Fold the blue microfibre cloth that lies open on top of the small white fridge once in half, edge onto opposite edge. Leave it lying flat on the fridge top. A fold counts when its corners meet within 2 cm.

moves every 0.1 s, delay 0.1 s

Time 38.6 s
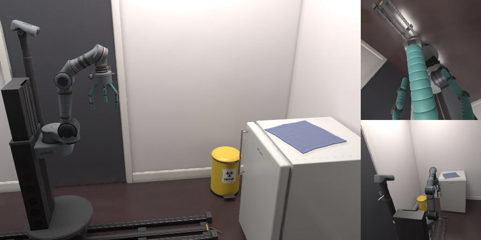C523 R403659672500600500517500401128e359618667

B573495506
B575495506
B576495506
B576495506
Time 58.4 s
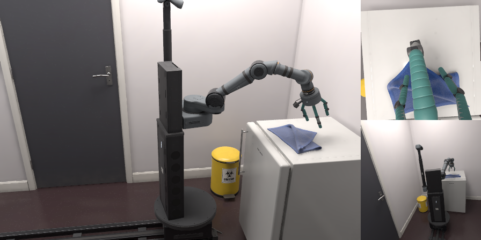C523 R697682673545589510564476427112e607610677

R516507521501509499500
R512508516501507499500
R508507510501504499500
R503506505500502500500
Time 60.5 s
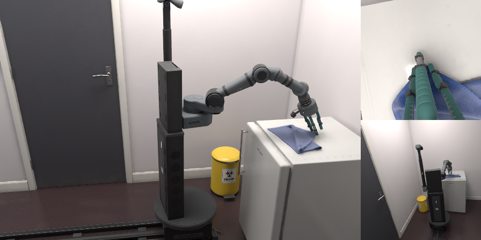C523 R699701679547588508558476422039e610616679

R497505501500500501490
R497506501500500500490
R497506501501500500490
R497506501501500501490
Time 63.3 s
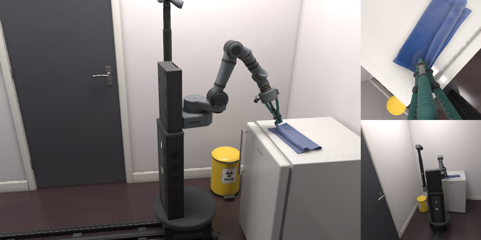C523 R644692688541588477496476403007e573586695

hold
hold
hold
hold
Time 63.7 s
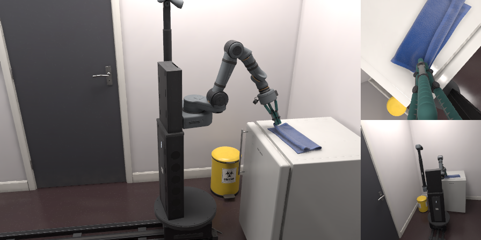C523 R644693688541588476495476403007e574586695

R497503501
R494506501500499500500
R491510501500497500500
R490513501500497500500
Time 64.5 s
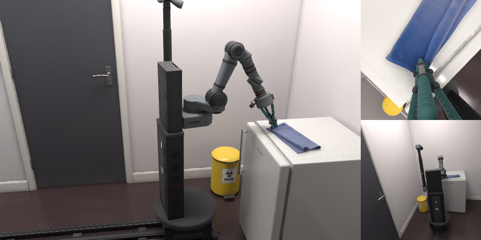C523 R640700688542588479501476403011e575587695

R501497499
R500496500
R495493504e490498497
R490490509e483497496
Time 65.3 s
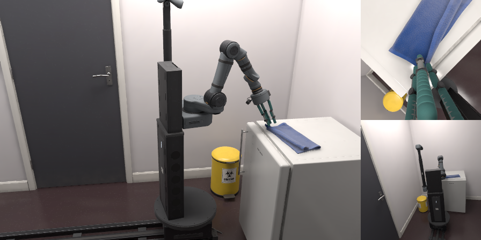C523 R634694694542588479501476403027e567585693

R504517497
R501518499
R499514500
R500510500
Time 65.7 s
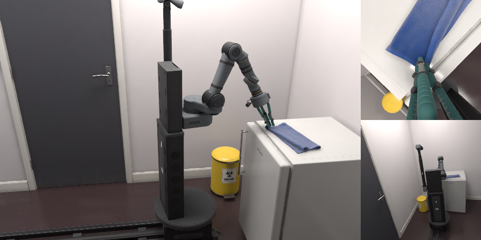C523 R635701693542588478501476403016e572589694

R500506500
hold
hold
hold
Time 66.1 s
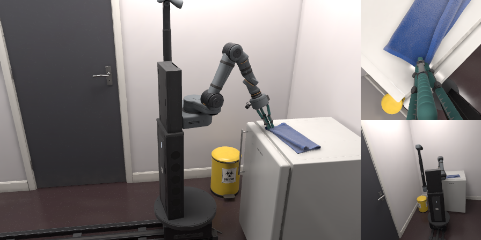C523 R634702693542588478501476403016e572589694

R501499500500498502500
R501494499500496503540
R502485497499493505540
R503476496498491507540
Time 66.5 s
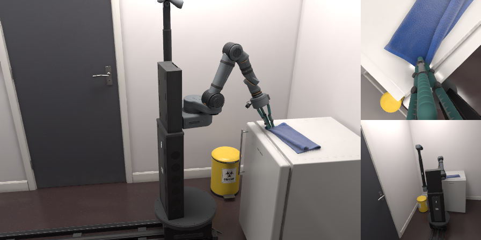C523 R635700692540589480505476403020e571587693

R505471494498489508540
R506471492498488509540
R507471488498486510540
R510471485499485510540
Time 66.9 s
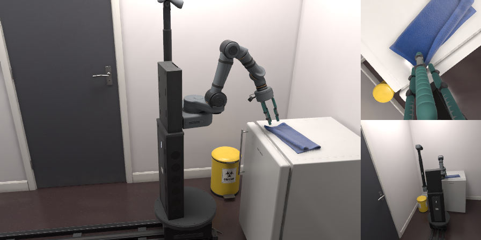C523 R637688689532593484524475406055e567585690

R513472481499484510540
R514474478500483510540
R515477475500483510540
R516479473500484509540
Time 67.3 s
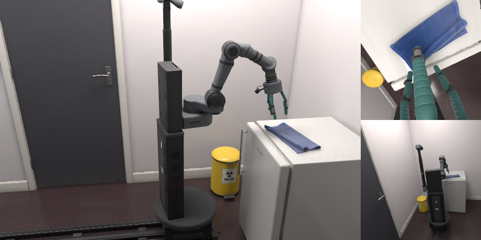C523 R642675681521597491549481415090e572587686

R517483471500484509533
R517485470500484509500
R517488471501485508500
R516490474501487507500
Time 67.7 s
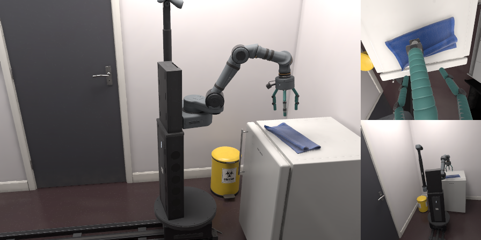C523 R649667670509600496570491429126e586593680

R513493478500489505500
R510496483500491504500
R507497487500493503500
R505498490500496502500
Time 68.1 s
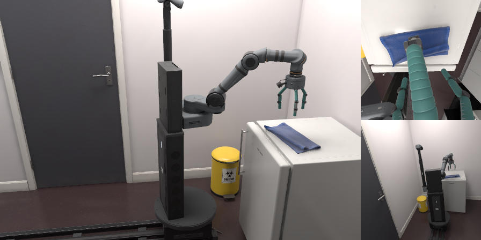C523 R654664662502600500580498440128e597600676

hold
R501500498
hold
hold
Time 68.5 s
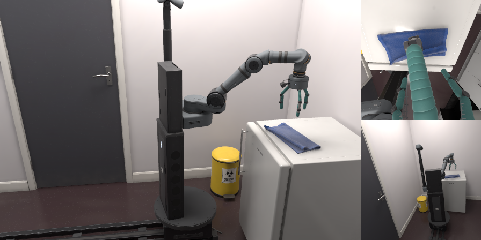C523 R655664660501600500582499442128e599601676

R499501501499501500460
R497502503499504499460
R494504507498509498460
R492506510497512497460
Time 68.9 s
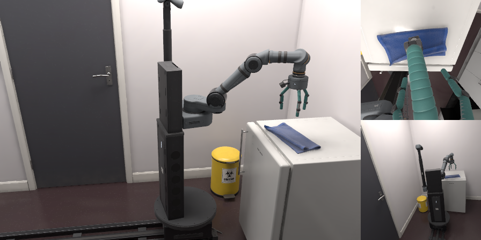C523 R654665661502600498579498439121e596599677

R490507512496515496460
R489507513496517496468
R489508514496518495500
R489509514497518495500
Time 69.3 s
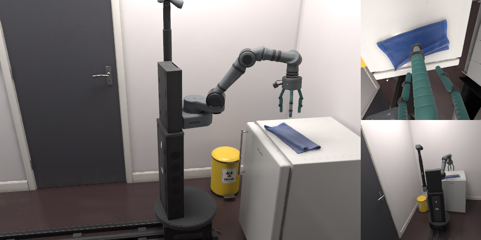C523 R650668666506599491563489423086e586592682

R489509514497517494500
R489509513497517494500e481492506
R489509513498517494500
R489509513498518494500
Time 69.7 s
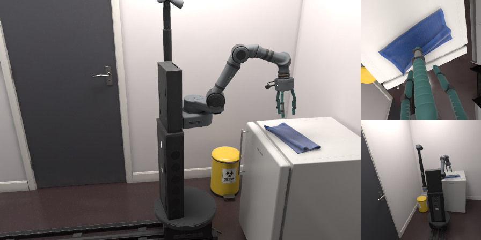C523 R645672672512598484540480410076e578589685

R489509514498518493500
R490510515498517493500
R489510513498517493500
R489510513499517492500
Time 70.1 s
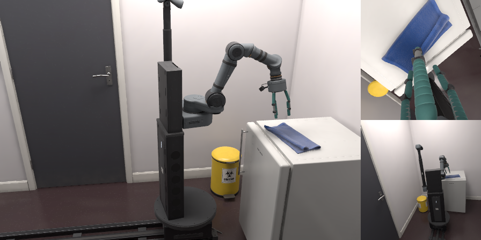C523 R641676678517596477513474404076e573586689

R490510514499517491500
R490511513499517492500
R490512512500516492500
R491512511500515491500
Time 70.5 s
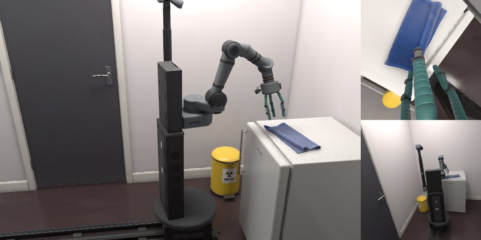C523 R636681683522592469485472405076e569585693

R491511510500514492500
R493510509500513493500
R496509506500510494500
R497508503500508496500
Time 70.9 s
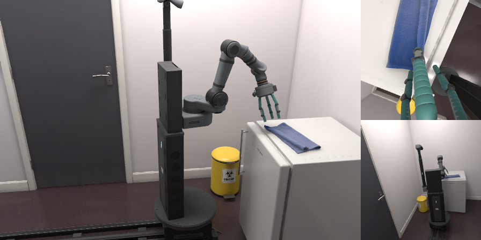C523 R633686687527589464464475410076e570585696

R498506501501505497500
R499504501501503498500
hold
hold
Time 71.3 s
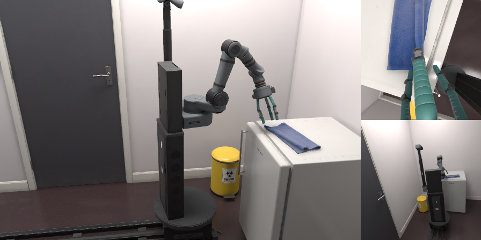C523 R633688688528588463457477413076e570585697

hold
R498504502500500500476
R496510503
R496517504
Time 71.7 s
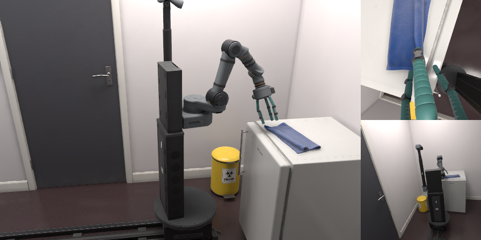C523 R632690688528588462457477413070e571585698

R498522502
R499520501
R500514501500500500487
R499508501
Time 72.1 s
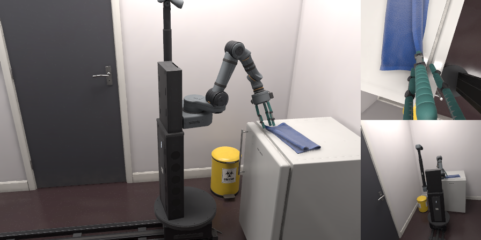C523 R631698689528588462457476413049e577588701

R498504502500500500481
R498502502
R498501502500500500484
R498502502
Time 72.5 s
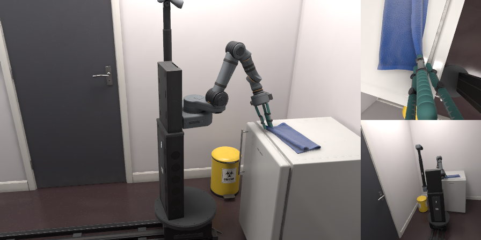C523 R630699690528588462456476413027e577588701

R499502503500500500473
R499503502
R499503502
hold
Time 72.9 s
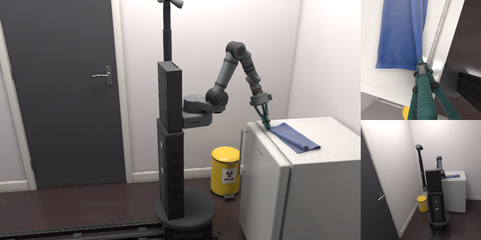C523 R630700691528588462456476413006e578588702

hold
hold
R500498500
R500495500
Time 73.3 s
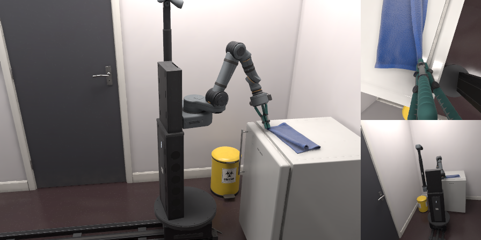C523 R630700691528588462456476413005e578588702

R501492501
R503488501
R505485501
R507486501
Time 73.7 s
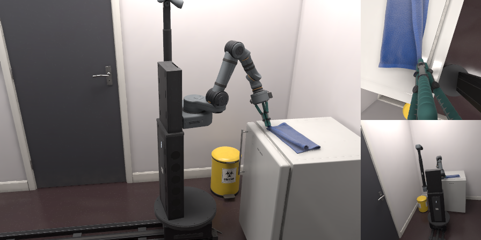C523 R631695691528588462457477413005e575587701

R508489500
R506493500
R502497500500500500500
hold
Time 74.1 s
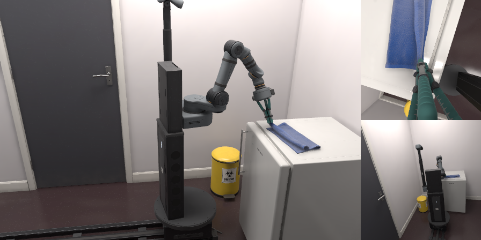C523 R633692691528588462457476413005e574586701

hold
hold
R502497500
R505491500
R510483500
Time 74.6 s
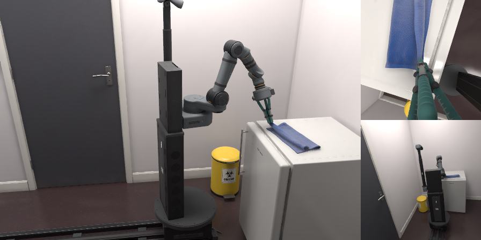C523 R634691691528588462457476413005e574586700

R516477500
R525472500
R533469499
R539471499
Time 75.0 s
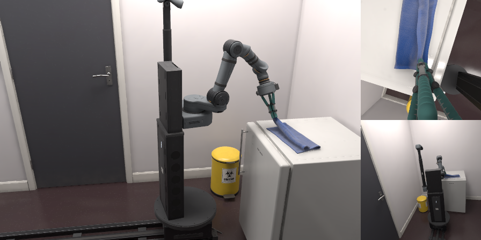C523 R642680691528589463457477413005e575586700

R541476499
R542482500
R540487500
R534491499
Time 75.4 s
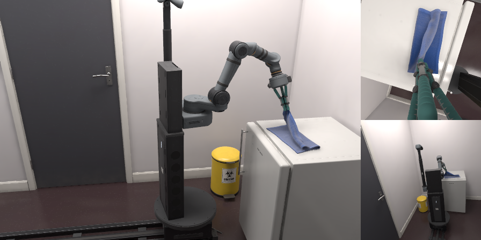C523 R659671691527589463457477413005e587590704

R527494499
R518496499
R510498500
R500501500501500498500
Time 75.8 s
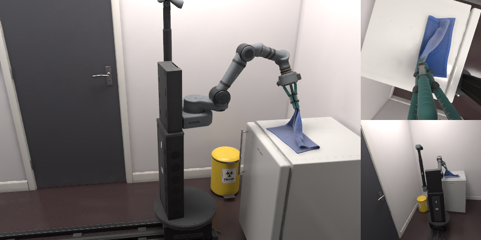C523 R670668691527589462457477413005e593593705

R489504501503501497500
R475509501506502494500
R465516502508503492500
R459523502510503491500e457488476
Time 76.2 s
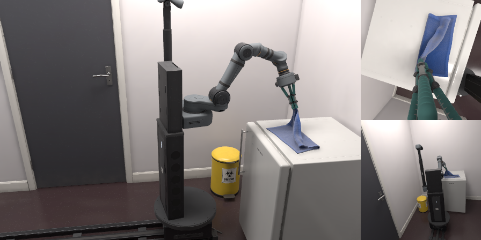C523 R663671691533588466453484413005e582588701

R458529502512503491500
R460533500513504492500
R465533501512504493500
R473530502510503494500
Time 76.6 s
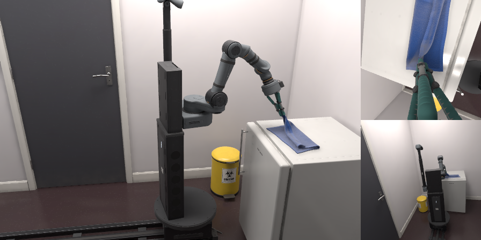C523 R646684691544587478448505414005e567585692

R479524502508502496500
R486517501506502498500
R491511501504501498500
R496506501502501499500
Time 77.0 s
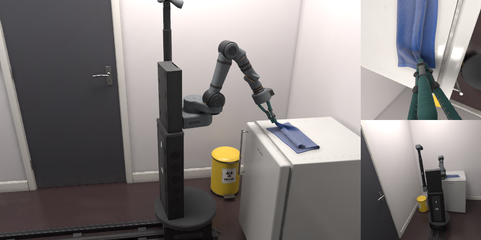C523 R638693692550586485447516417005e565586690

hold
hold
hold
hold
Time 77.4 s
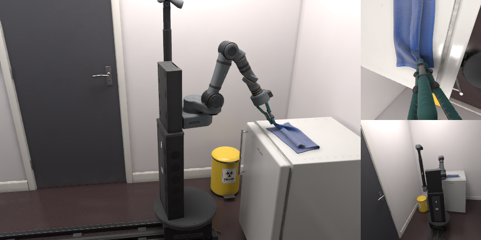C523 R638694692550586486447518417005e565586690

hold
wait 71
R495502501
R490505502e494504497
R487508503e493506497
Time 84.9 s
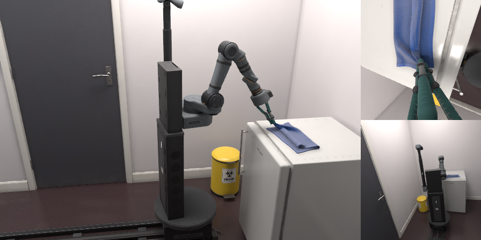C523 R637694693550585486447517417005e564586689

R487510504
R491513503
R494514502501500501521
R497509501
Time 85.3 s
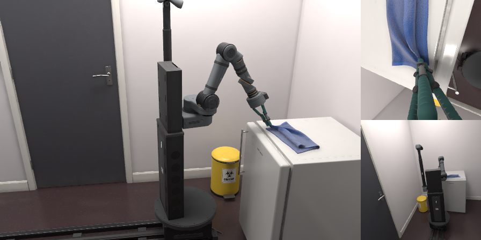C523 R632699694550585486447517417005e564589690

hold
hold
hold
hold
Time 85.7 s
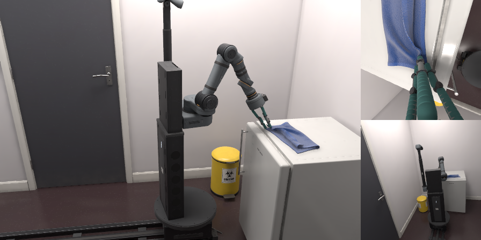C523 R632700694550586486446518417027e564589690

hold
R500499500
R500497500
R498493500
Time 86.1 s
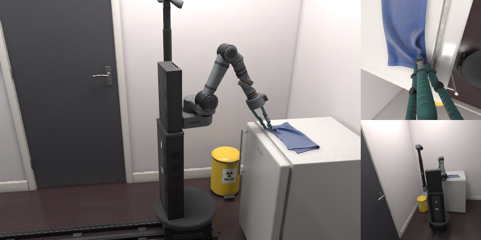C523 R632700694550586486446518418027e564589690

R496488501499499500504
R492480502
R491472501499500500540e475490490
R497469497498498503540e477493488
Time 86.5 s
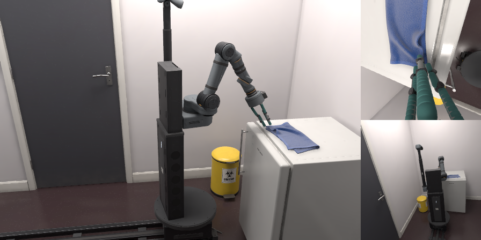C523 R629693695550586486447517417032e556585687

R504468491497495506540
R512472484497493508540
R519475476496491509540
R523478469495490510540
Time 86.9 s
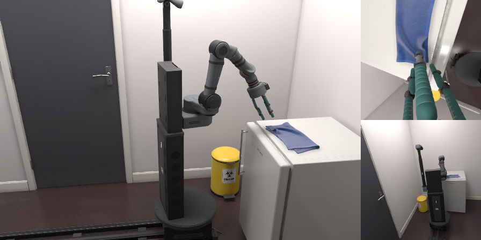C523 R632680690543589487452510413063e553584683

R527482463495490511540
R530486459495489511536
R531490457496488510500
R529493459496489509500
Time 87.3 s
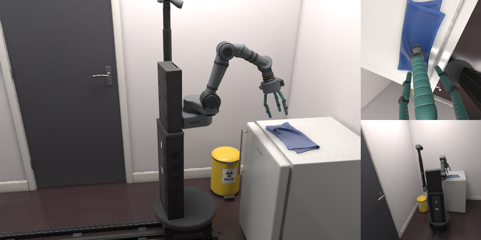C523 R643673674530595487466498406099e567587680

R527494463496490508500
R524496469497492507500
R519498475497493506500
R514498481498495504500
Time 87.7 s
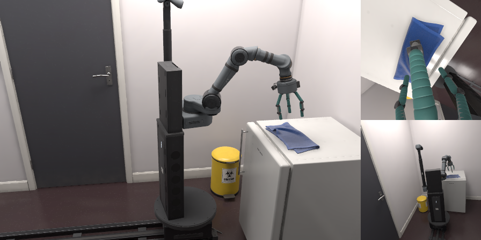C523 R654671659519597488480492402112e584594676

R509498488498497502500
R505499493499498501500
hold
hold
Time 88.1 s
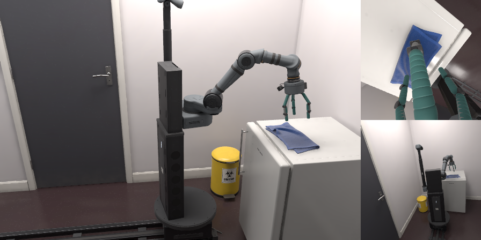C523 R657670654516598488485490402112e588596675

hold
R499500498500498499468
R499502496500495499500
R498504494501491499500
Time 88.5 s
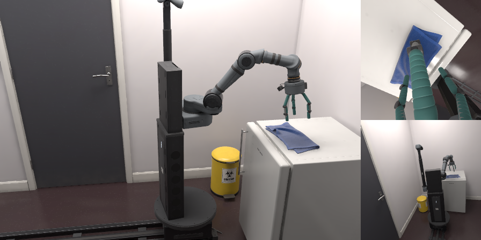C523 R657670654517598488487490401111e587596674

R496505492502487499500
R495506490502484499500
R495507489502482498500
R495508489502481498500
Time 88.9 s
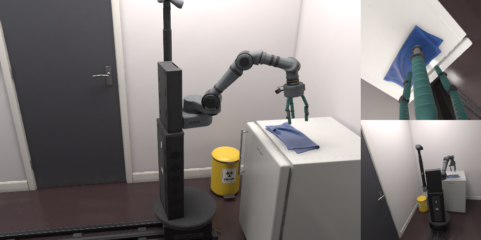C523 R656673650520598494507492401080e584596669

R495507488502481497500
R495508488502481497500
R495508489502482497500
R495508490502482496500
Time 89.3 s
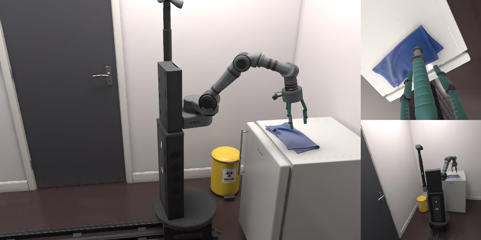C523 R653676645525597503535494406080e580597663

R495508490501482495500
R495509489501481495500
R495509490501481495500
R496510489500482494500
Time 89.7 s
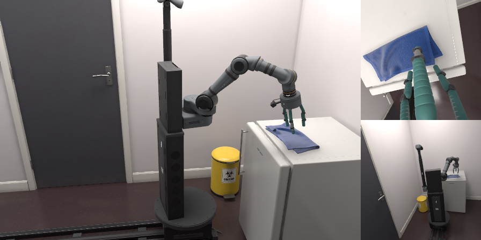C523 R651680641529595512559492419080e577600656

R495510490500482494500e492510484
R495510491500482493500
R496510492500483493500
R497510493500485494500
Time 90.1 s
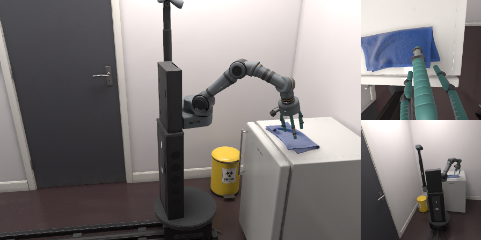C523 R649684637534592521577486438080e575604649

R498509495499487494500
R498508496499490495500
R499506498500492496500
R500505499500494497500
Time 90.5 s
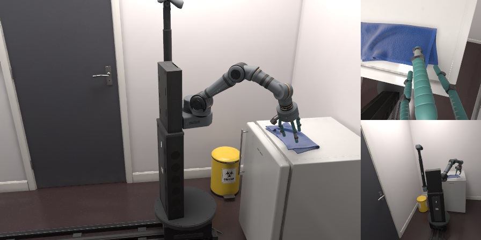C523 R648688635537589526585478453080e574607645

R500503499
R500501500500499500500
R500500500500499500500
hold
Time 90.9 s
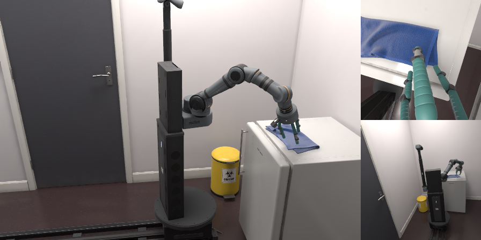C523 R648689634538588528587477457080e574607645

hold
R498503499500501500464
R497508499500502500500
R497515498500503500500
